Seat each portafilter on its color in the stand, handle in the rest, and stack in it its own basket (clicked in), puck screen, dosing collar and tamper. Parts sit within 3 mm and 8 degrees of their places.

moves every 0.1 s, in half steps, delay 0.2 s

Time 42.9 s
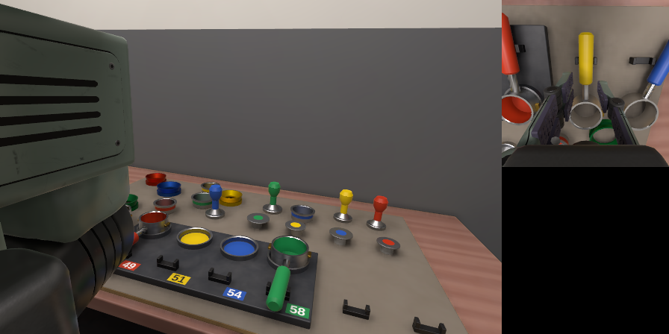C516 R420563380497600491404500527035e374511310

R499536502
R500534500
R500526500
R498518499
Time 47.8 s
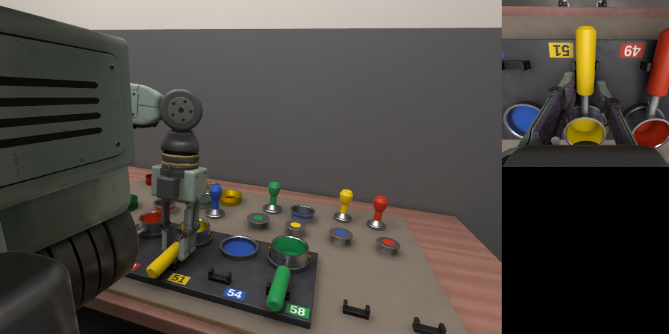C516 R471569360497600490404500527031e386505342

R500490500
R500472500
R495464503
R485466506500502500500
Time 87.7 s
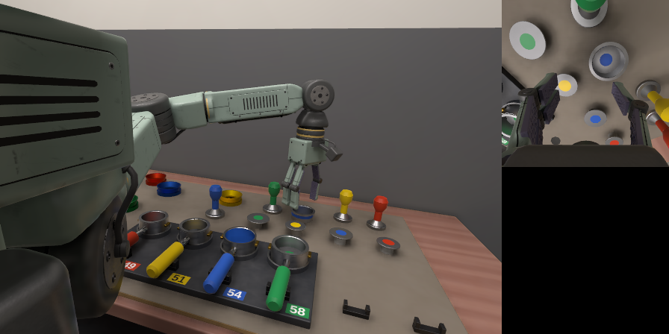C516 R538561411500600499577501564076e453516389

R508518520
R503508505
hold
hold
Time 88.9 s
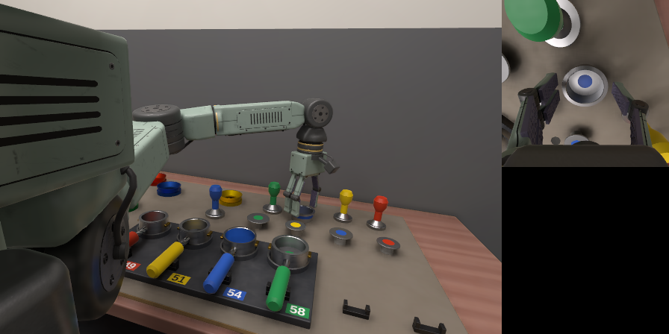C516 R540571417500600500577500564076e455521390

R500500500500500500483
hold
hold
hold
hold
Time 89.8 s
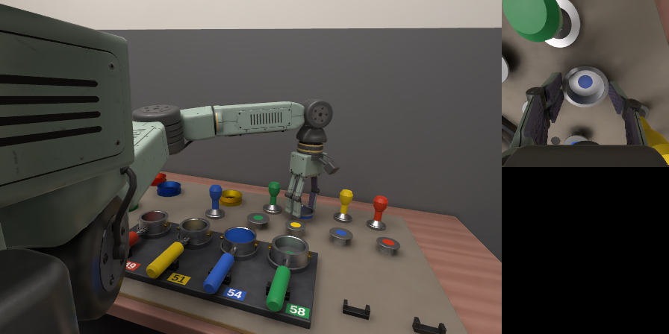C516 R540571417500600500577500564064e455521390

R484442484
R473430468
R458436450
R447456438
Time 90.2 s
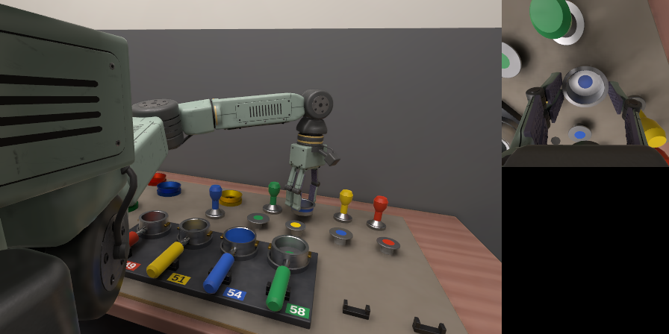C516 R538561415500600500577500564064e451515388

R437474428e428464476
R436488426e425468473
R433496423e423482472
R435500423
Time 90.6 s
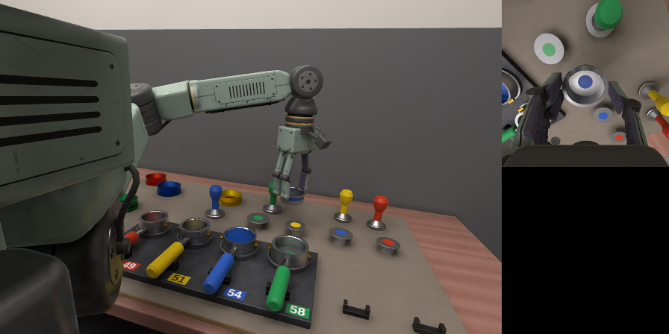C516 R526553401500600501577499564064e436508384

R435500423
R435502423
R438504427
R443506432
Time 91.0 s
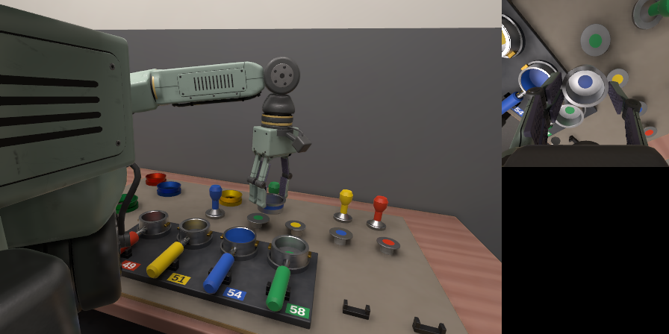C516 R512552384500600501577499564064e421507377

R455510447
R470512465
R487514483
R496516494
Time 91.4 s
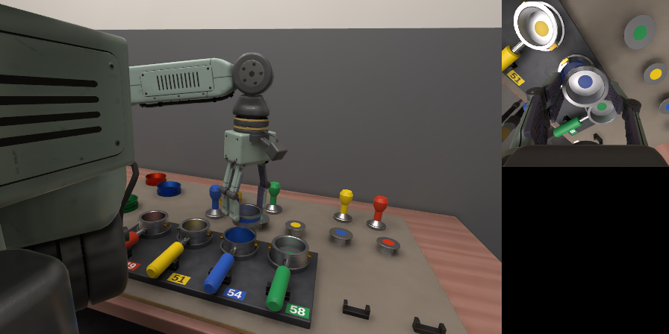C516 R501554371500600501577499564064e412509372

hold
hold
hold
R500508500500508500500
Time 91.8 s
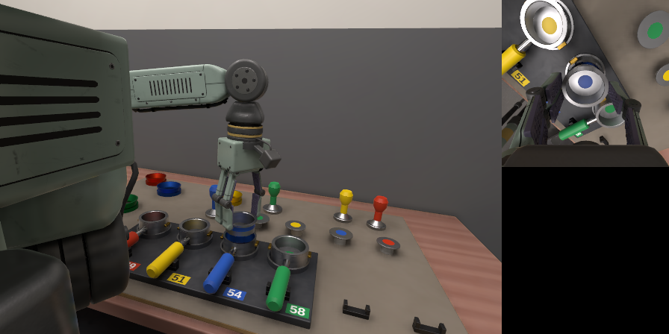C516 R500556370500600500577500564064e411510372

R500516500500518500500
R500516500500528500500
R500512500500534500500
R502514501500538500500
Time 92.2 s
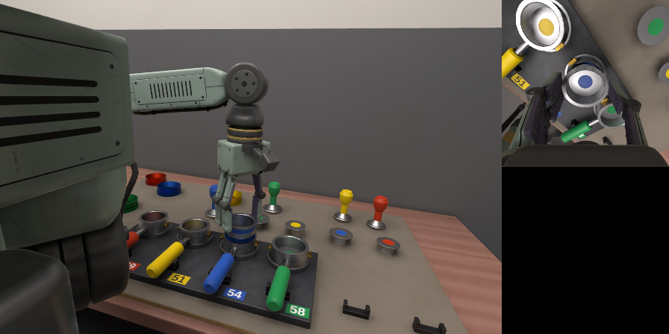C516 R500558370500600500583500556064e411513373

R500518500500536500500
R500522500500530500500
R500522500500520500500
R500514500500510500500
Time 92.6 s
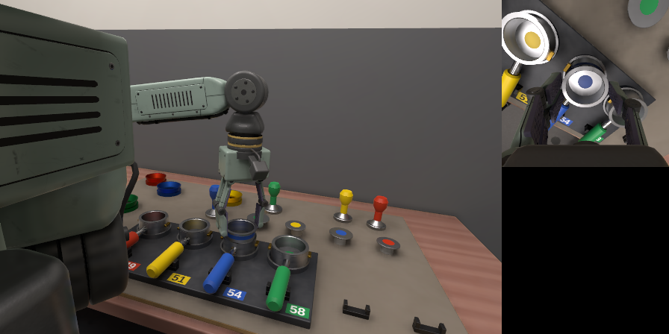C516 R500562370500600500595500532064e411518375

R500504500
R500502500
hold
R500502500500500500510
R500502500500500500505
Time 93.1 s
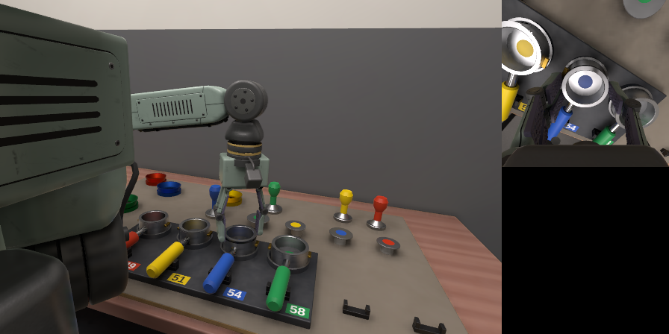C516 R500564370500600500597500526064e412520375

hold
hold
R500498500
R500492500e497484495
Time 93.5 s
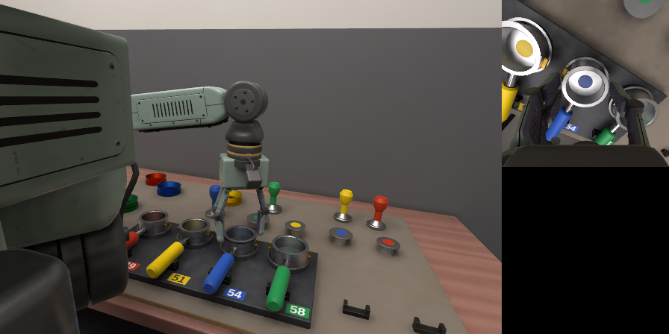C516 R500564370500600500597500526070e411520375

R500486500e495470490
R500486500e495470490
R500492500e495474490
R500496500e496480492
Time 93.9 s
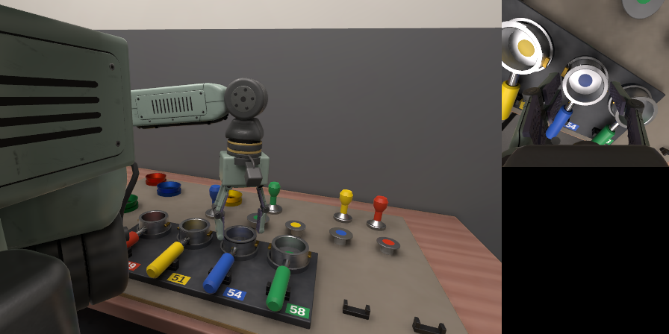C516 R500563370500600500597500526070e411515374

Re499494497
hold
R500500500500500500482
R500500500
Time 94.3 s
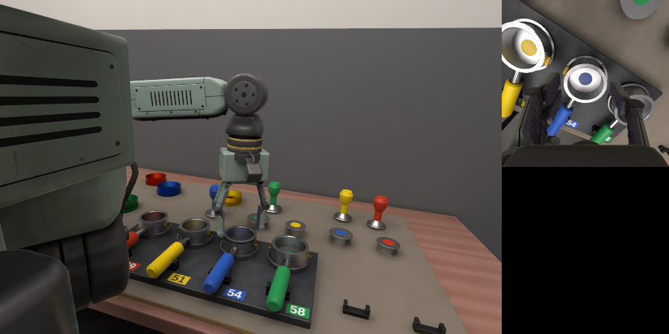C516 R500562370500600500597500526070e411513373

hold
hold
hold
hold
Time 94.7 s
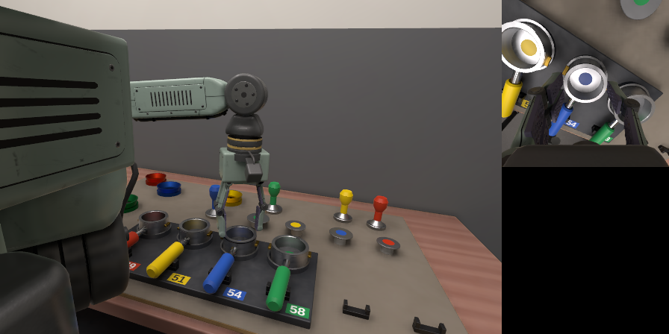C516 R500562370500600500597500526055e411513373

R500502500
R500510500
R500520500
R500526500
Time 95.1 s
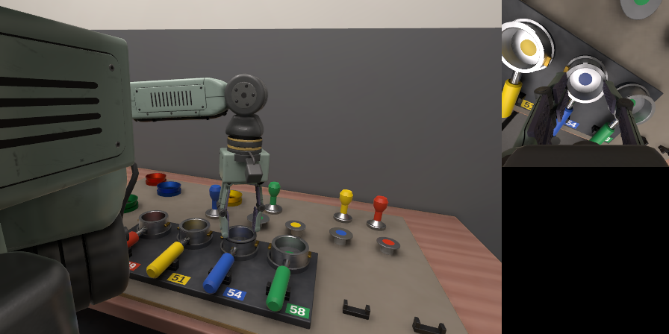C516 R500563370500600500597500526052e411514373

R500532500
hold
R500530500
hold
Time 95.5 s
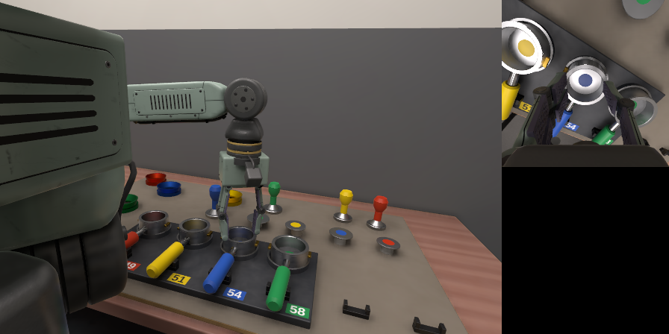C516 R500563370500600500597500526053e411514373

hold
R500518500
R500506500500502500503
R500500500
R502494501
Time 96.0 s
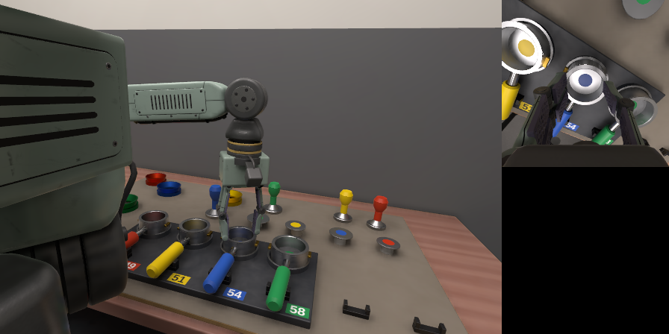C516 R500563370500600500597500526052e411514373

R515488505
R534484511500500500506
R560486522
R583490530
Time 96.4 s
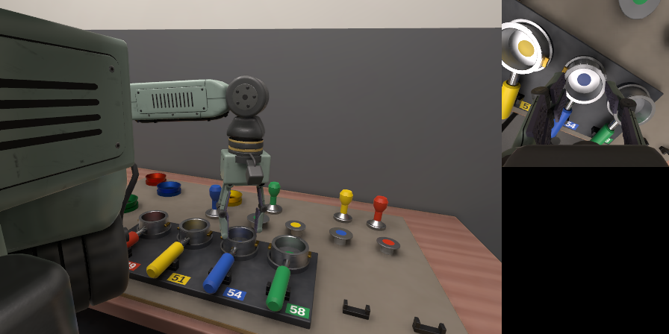C516 R502562371500600500597500525058e414512375

R593494531
R599498533501500498500
R599500533
R598500535
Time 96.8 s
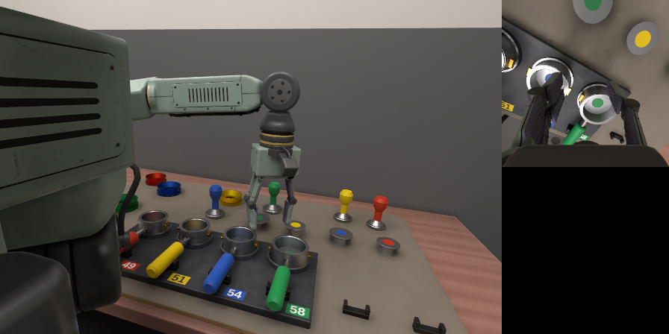C516 R520560377499600500597501525063e433509383

R597500532
R599502533
R594510534
R585518530
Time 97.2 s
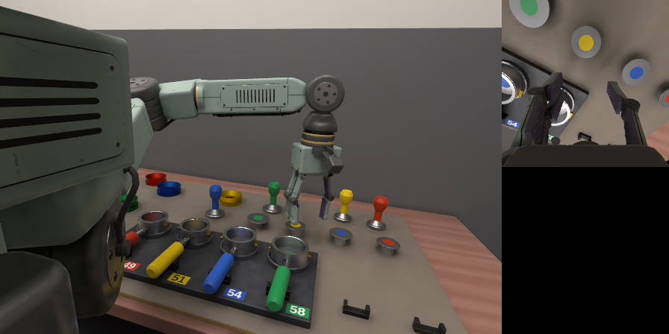C516 R541560384500600500597500525063e454509387

R562526523
R534528511
R515518505
hold
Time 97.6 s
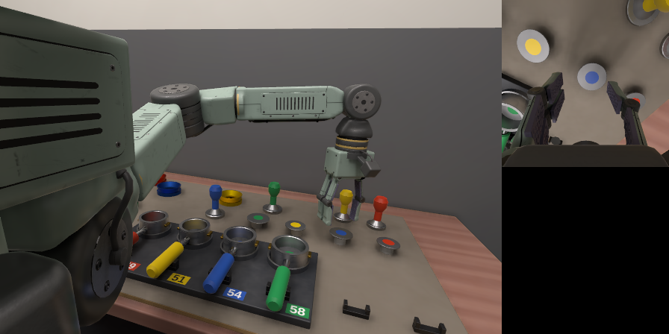C516 R557564389499600500597501525063e468512388

hold
hold
R498512499
R498522499
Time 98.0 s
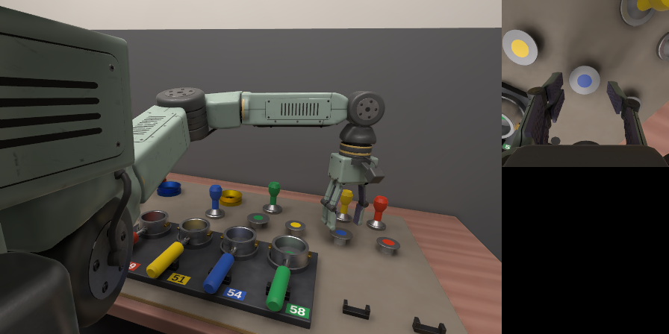C516 R558565390500600500597500525063e468512388

R500526500
R500522500
R500516500
hold
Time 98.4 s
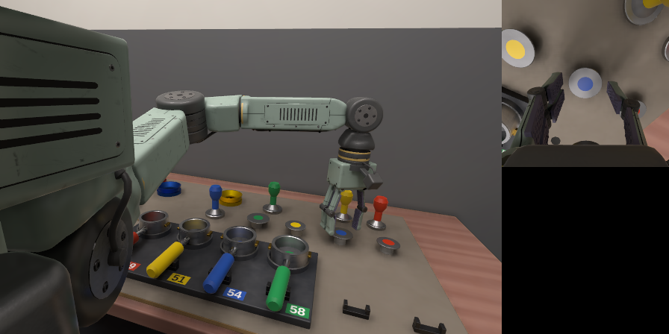C516 R558570390500600500597500525063e467514388

R500502500
R500500500500502500487
hold
R500500500500500500500
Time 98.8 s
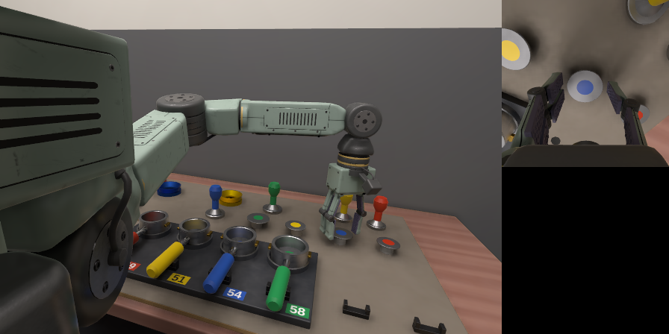C516 R558571390500600500597500525062e467515388

hold
R498498499
R494480498
R487460496
